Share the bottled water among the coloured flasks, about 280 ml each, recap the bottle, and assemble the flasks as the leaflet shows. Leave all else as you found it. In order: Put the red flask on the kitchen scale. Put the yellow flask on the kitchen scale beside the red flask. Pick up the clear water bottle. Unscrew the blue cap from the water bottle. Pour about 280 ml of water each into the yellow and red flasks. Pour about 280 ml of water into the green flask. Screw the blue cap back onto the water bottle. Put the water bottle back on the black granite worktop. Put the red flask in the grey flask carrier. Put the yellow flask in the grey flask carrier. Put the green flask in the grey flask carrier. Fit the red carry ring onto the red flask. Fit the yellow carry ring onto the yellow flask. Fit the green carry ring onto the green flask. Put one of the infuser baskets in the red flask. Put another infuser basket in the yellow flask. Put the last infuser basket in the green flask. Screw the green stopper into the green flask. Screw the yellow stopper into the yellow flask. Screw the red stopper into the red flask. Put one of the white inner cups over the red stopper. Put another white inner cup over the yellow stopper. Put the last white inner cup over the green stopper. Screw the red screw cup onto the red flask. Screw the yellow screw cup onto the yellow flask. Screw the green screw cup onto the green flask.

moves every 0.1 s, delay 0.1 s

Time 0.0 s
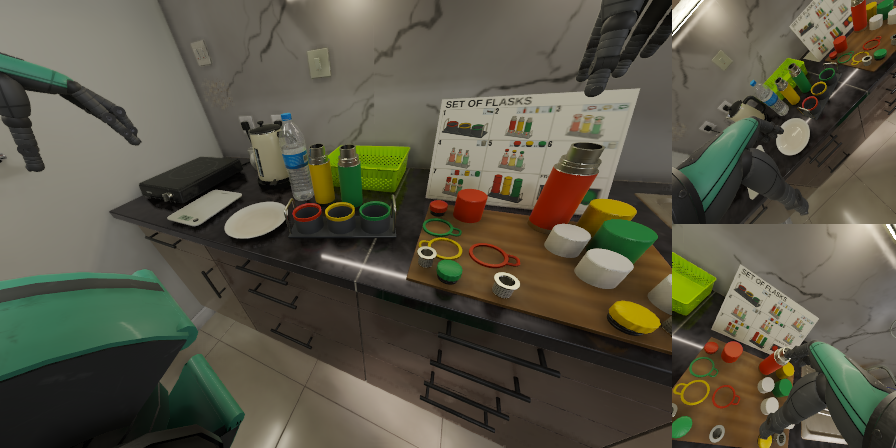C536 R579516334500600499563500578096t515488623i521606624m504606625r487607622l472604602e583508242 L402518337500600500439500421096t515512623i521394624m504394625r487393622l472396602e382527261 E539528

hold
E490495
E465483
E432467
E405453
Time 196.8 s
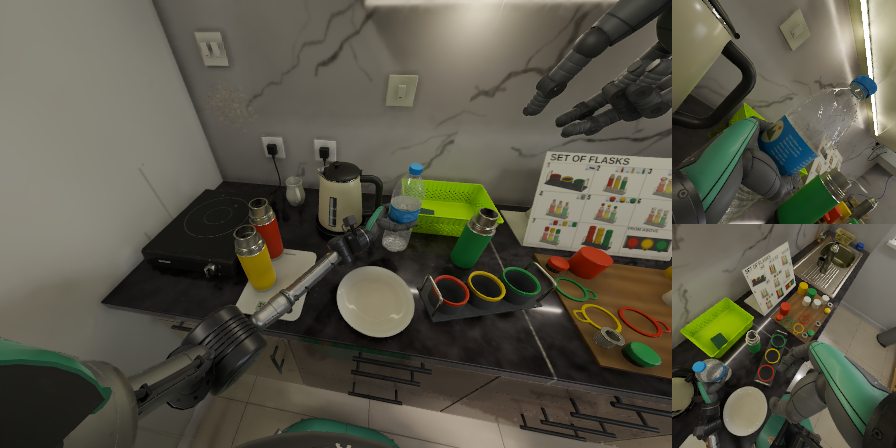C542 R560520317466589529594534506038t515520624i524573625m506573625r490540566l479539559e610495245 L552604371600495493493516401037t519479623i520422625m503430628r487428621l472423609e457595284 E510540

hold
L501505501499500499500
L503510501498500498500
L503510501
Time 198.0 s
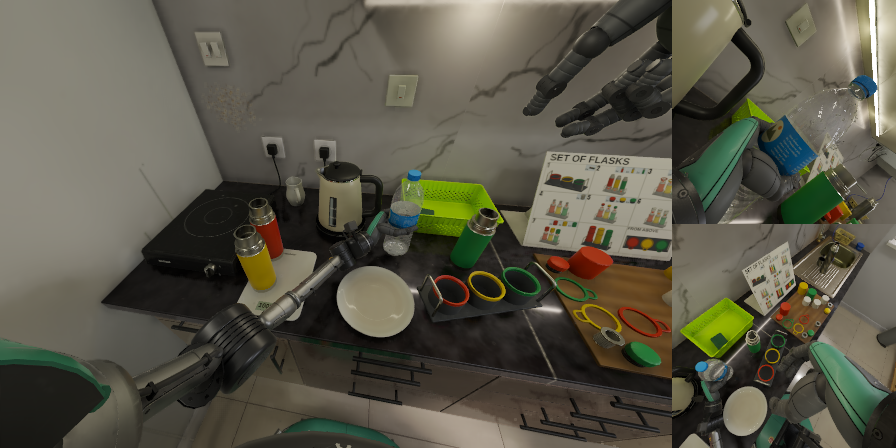C542 R560520317466589529594534506038t515520624i524573625m506573625r490540566l479539559e610495245 L553609371599493493494514401037t519479623i520422625m503430628r487428621l472423609e461594284 E510540

hold
L500500501
hold
hold
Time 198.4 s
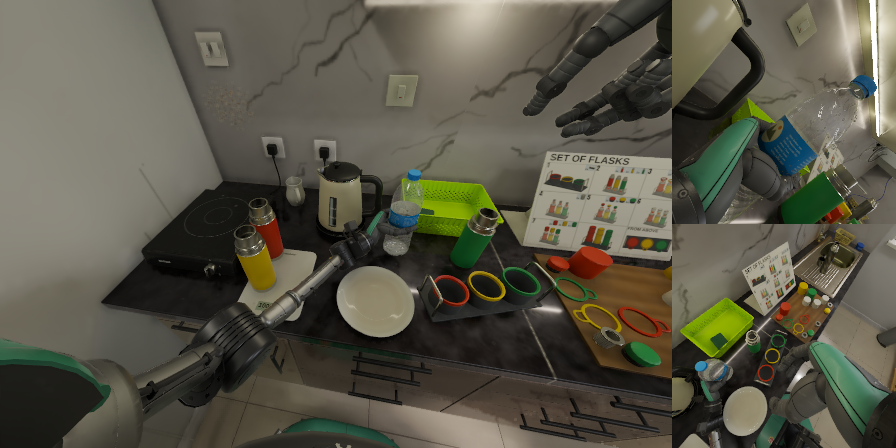C542 R560520317466589529594534506038t515520624i524573625m506573625r490540566l479539559e610495245 L553609372599493493494514401037t519479623i520422625m503430628r487428621l472423609e461594284 E510540

L499500500500500500500
hold
hold
hold
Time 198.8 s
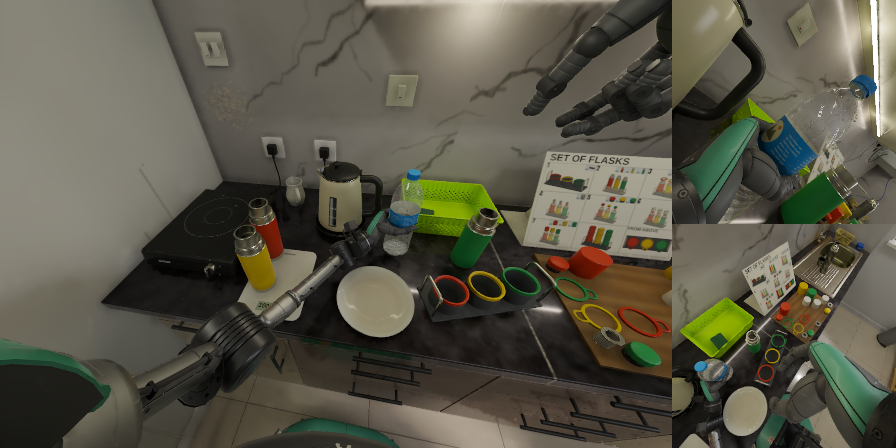C542 R560520317466589529594534506038t515520624i524573625m506573625r490540566l479539559e610495245 L553609372599493493494514401037t519479623i520422625m503430628r487428621l472423609e461594284 E510540

hold
hold
hold
hold
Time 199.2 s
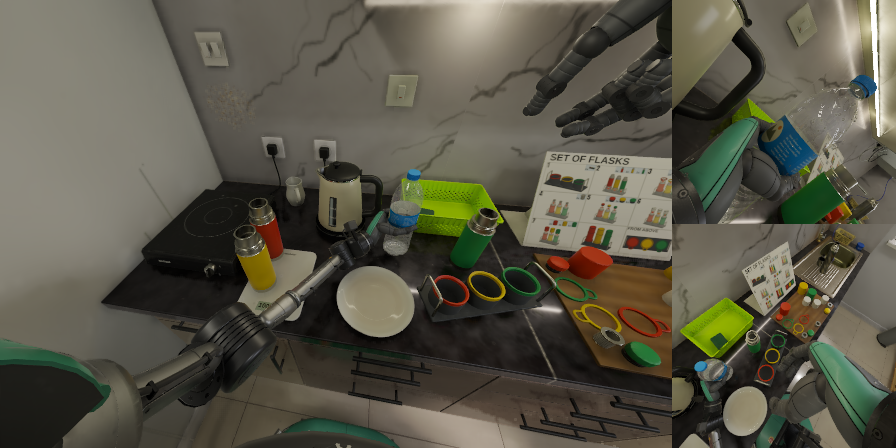C542 R560520317466589529594534506038t515520624i524573625m506573625r490540566l479539559e610495245 L553609372599493493494514401037t519479623i520422625m503430628r487428621l472423609e461594284 E510540

hold
hold
hold
hold
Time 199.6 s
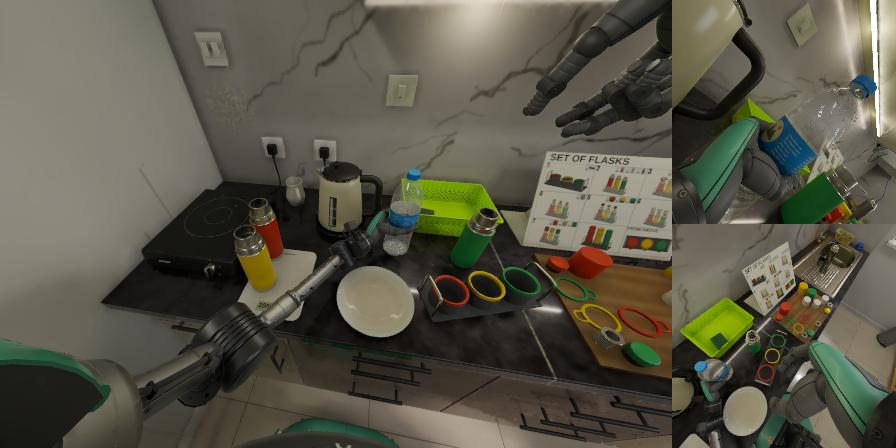C542 R560520317466589529594534506038t515520624i524573625m506573625r490540566l479539559e610495245 L553609372599493493494514401037t519479623i520422625m503430628r487428621l472423609e461594284 E510540

hold
hold
hold
hold
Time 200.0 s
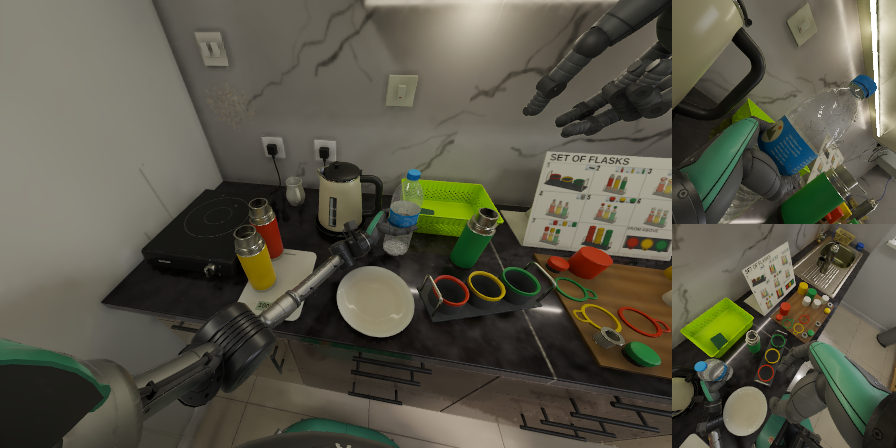C542 R560520317466589529594534506038t515520624i524573625m506573625r490540566l479539559e610495245 L553609372599493493494514401037t519479623i520422625m503430628r487428621l472423609e461594284 E510540

hold
hold
hold
hold
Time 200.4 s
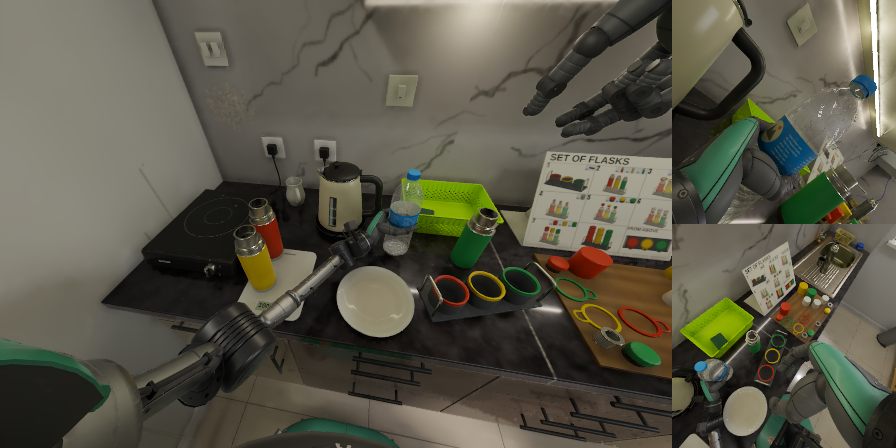C542 R560520317466589529594534506038t515520624i524573625m506573625r490540566l479539559e610495245 L553609372599493493494514401037t519479623i520422625m503430628r487428621l472423609e461594284 E510540

hold
hold
hold
hold
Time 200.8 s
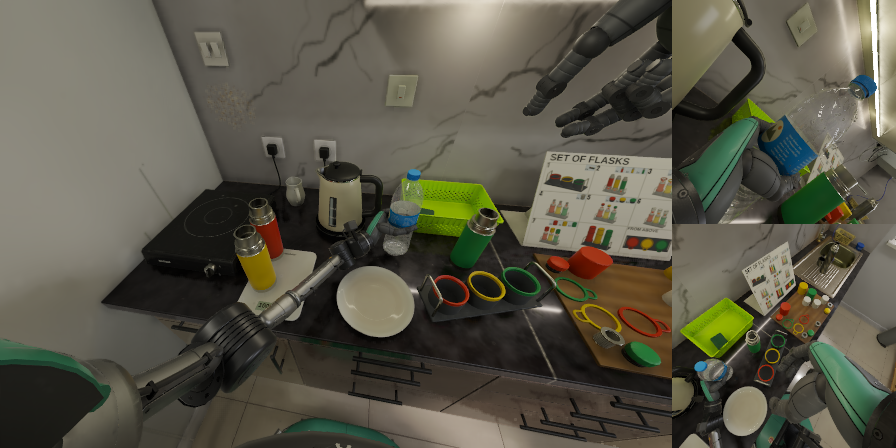C542 R560520317466589529594534506038t515520624i524573625m506573625r490540566l479539559e610495245 L553609372599493493494514401037t519479623i520422625m503430628r487428621l472423609e461594284 E510540

hold
hold
hold
Lt500458484l500503500
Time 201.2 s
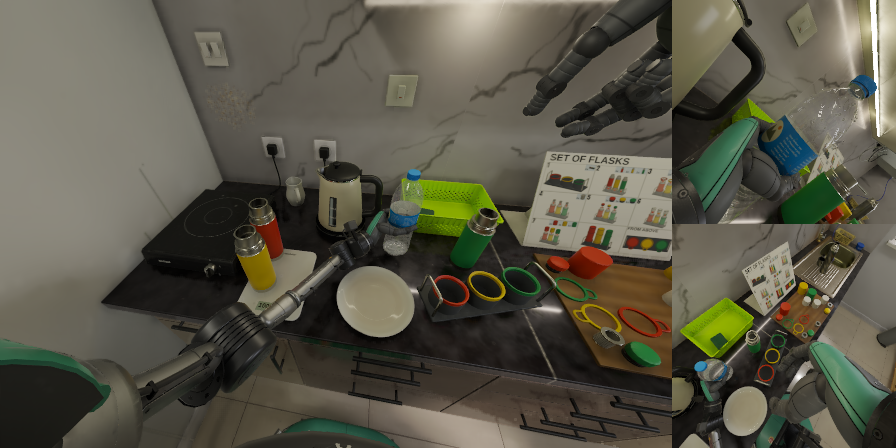C542 R560520317466589529594534506038t515520624i524573625m506573625r490540566l479539559e610495245 L553609372599493493494514401037t519479623i520422625m503430628r487428621l472423609e461594284 E510540

hold
L500500500e497499503
Le493497506
Le491496508
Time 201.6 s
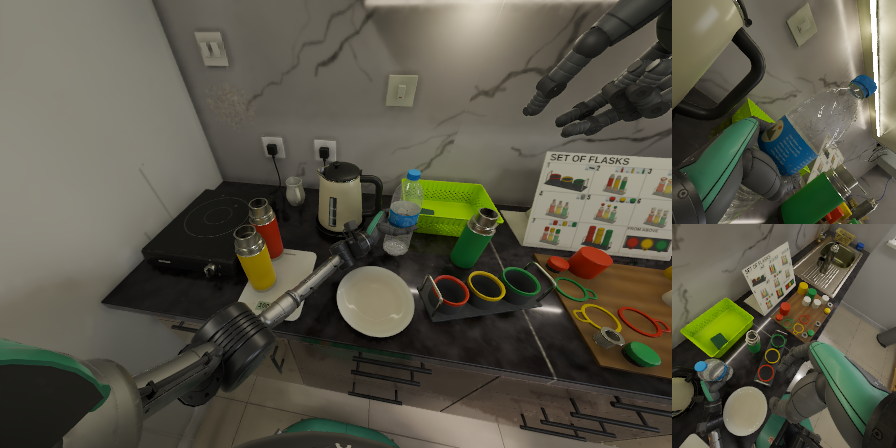C542 R560520317466589529594534506038t515520624i524573625m506573625r490540566l479539559e610495245 L553609372599493493494514401037t519479623i520422625m503430628r487428621l472423609e460593286 E510540

Le491495509
L500500500e491494510
Le491493510
Le492492510
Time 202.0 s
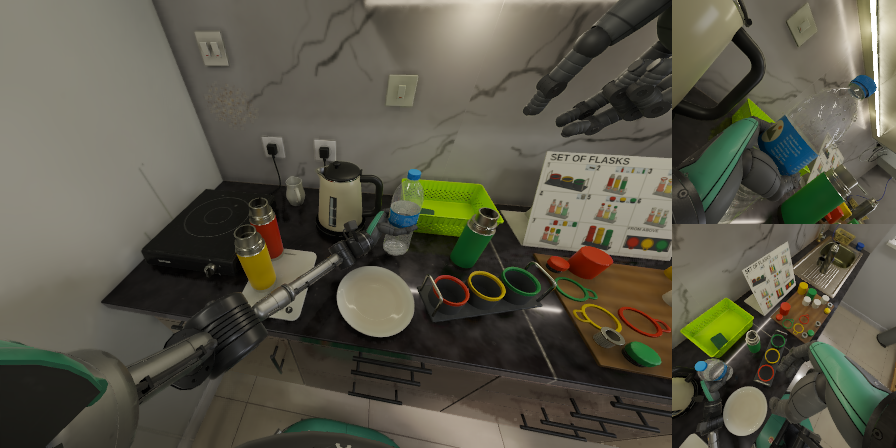C542 R560520317466589529594534506038t515520624i524573625m506573625r490540566l479539559e610495245 L553609372600493493494514401037t519479623i520422625m503430628r487428621l472423609e456591289 E510540

Le493491510
L500500499e494491510
Le495491510
Le496490510
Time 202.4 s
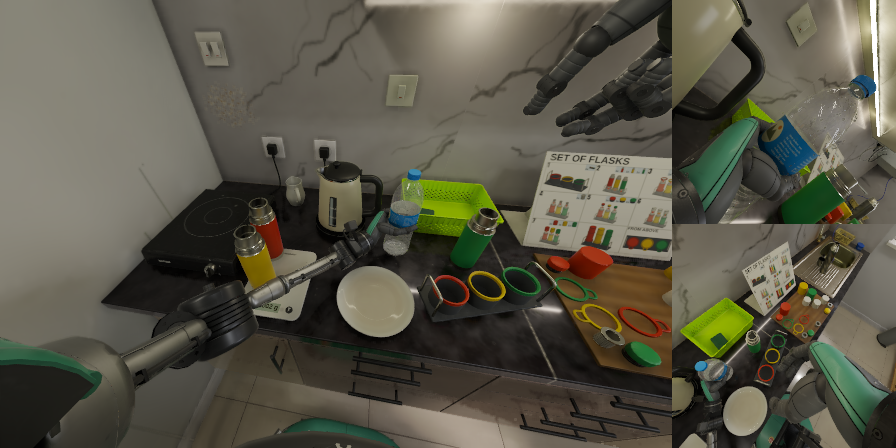C542 R560520317466589529594534506038t515520624i524573625m506573625r490540566l479539559e610495245 L553609372600493493494514401037t519479623i520422625m503430628r487428621l472423609e453587294 E510540

L500501500e497489510
Le498489510
Le498488510
Lt500460486m501518494r500505499l500504500e499487510
